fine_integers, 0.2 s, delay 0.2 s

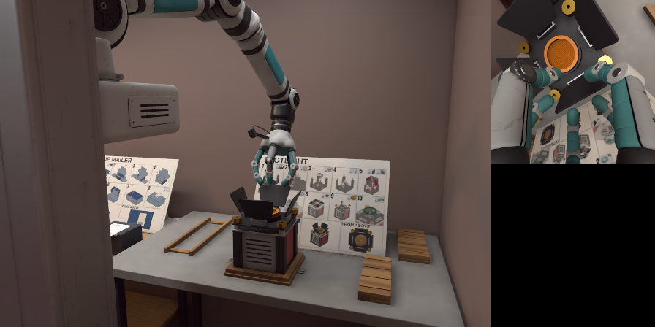R 621 -134 1026, -42 1 -91, 91 -1 -42, 56, tips 0 -36 146, 35 -11 147, 21 29 146, -21 29 146, -35 -11 147. Base. Camera -399 -443 1262, 92 36 -17, 36 -93 -1
62066,-13439,102606,-19896,-19640,4308,5578,0,-3597,14630,3460,-1105,14668,2128,2904,14630,-2103,2885,14639,-3452,-1147,14666,0,0,0

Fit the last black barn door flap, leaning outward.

62047,-13506,106365,-19896,-19642,4306,5588,0,-3592,14634,3442,-1112,14672,2134,2892,14636,-2157,2894,14642,-3435,-1154,14671,-19,18,0
